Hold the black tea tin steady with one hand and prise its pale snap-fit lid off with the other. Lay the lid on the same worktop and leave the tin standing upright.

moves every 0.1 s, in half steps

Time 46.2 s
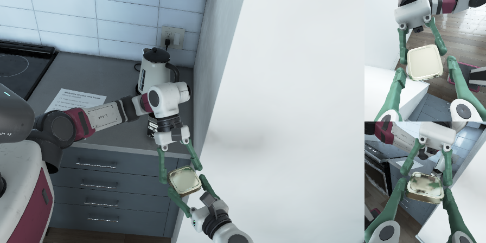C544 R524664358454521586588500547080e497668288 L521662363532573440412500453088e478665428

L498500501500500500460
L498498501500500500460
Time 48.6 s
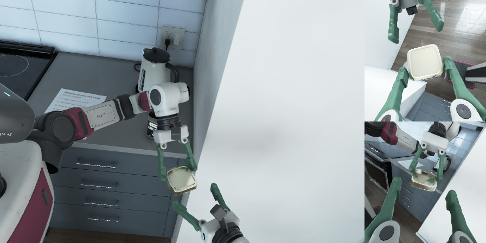C544 R529662348453520586588500548100e500664283 L518666367526575439411494455080e473665432

R511494478 L454548571493508522500
R503496490 L450550582490510521500
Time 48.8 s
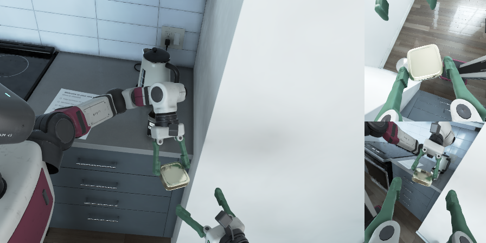C544 R531661345453520586588500548100e501662282 L514671374518575436410486458080e463664437

L449548584487508516500
L451548583484504511500
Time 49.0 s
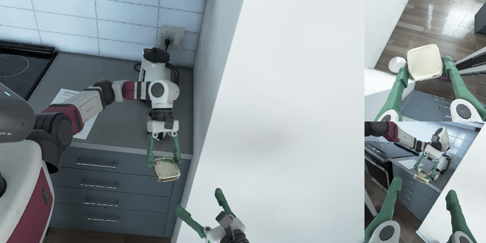C544 R531661345453521586588500548100e501661281 L509675382512573433410479461080e452660443

R500500500 L452548582484502509500
L451548580486500508500
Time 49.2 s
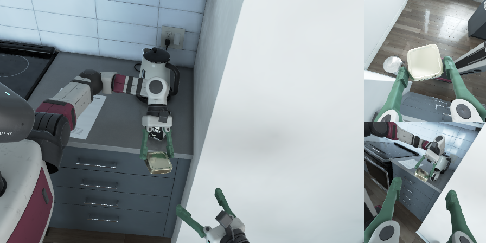C544 R531661345453521586588500548100e501661281 L503682393508568427411472464080e441654446

R500500500 L444548578487496509500
L441548576485492510500
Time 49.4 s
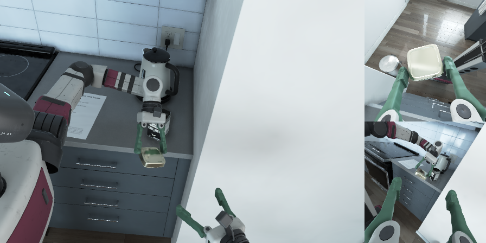C544 R531661345453521586588500548100e501661281 L497687402507564424412467464080e433647447

L438546575485488510500
L436542576486484508500
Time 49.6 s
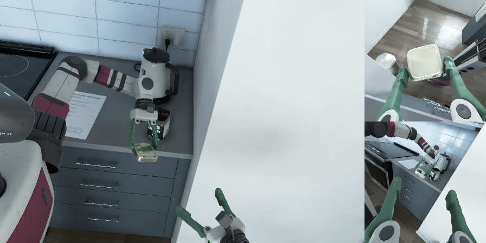C544 R531661345453521586588500548100e501662281 L492691408508561421415463463080e428643447

L437538578490482502500
L440536581494478499500
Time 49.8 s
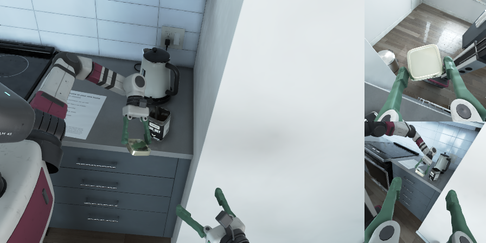C544 R531661345453521586588500548100e501662281 L484697419514556418419460458080e424641447

L445534585502474496500
L453530589507472493500
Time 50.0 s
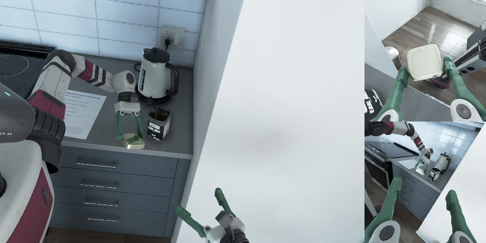C544 R531661345453521586588500548100e501661281 L478700429523556421423461450080e420639446

L460526594513472491500
L469522595519472489500
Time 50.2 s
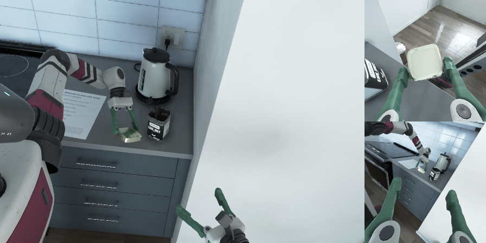C544 R531661345453521586588500548100e501661281 L474703440534559426427466440080e416639446

L479518595525474490500
L488512594528476491500
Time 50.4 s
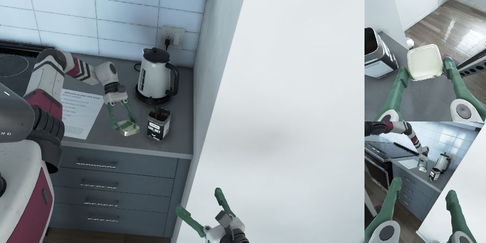C544 R531661345453521586588500548100e501661281 L471704448541562433431473433080e414639445

L496506593529478492500
L502502594530478491500
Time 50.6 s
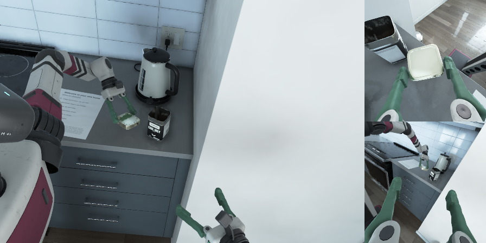C544 R531661345453521586588500548100e501662281 L470705461550569447438485423080e413639445

L504516583526482492500
L501546560520486493500
